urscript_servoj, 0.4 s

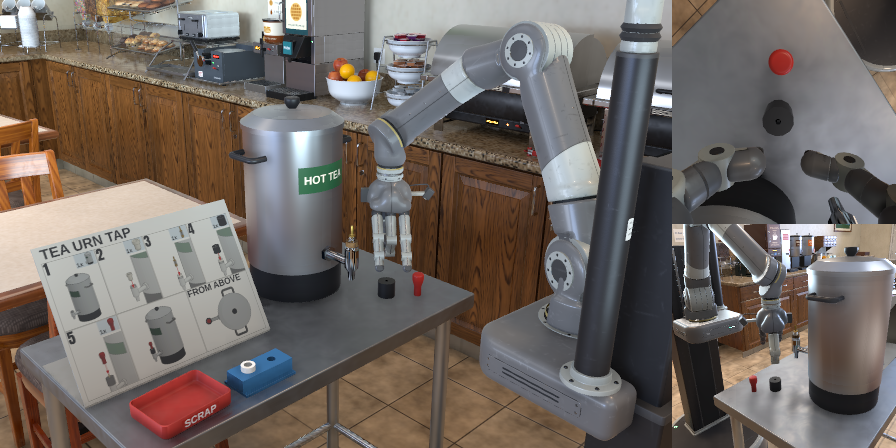R joints 16 23 19 106 -25 63 -154, 574 -3 120, -1 1 -100, -80 60 1, 27, tips 0 -27 157, 30 122 159, 0 24 160, -30 126 156. Torso joints 673. Camera -553 1044 759, 73 -58 -35, -62 -78 0
servoj([0.2818, 0.3967, 0.3290, 1.8442, -0.4393, 1.0931, -2.6878])
rq_move(209)
set_thumb([0.000, -0.027, 0.157])
set_index([0.030, 0.122, 0.159])
set_middle([0.000, 0.024, 0.160])
set_ring([-0.030, 0.126, 0.156])
set_torso([0.673])

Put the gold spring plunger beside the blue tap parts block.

servoj([0.2350, 0.2907, 0.3105, 1.7913, -0.4216, 1.2903, -2.4823])
rq_move(215)
set_thumb([0.000, -0.027, 0.158])
set_index([0.030, 0.125, 0.157])
set_middle([0.000, 0.020, 0.160])
set_ring([-0.030, 0.124, 0.158])
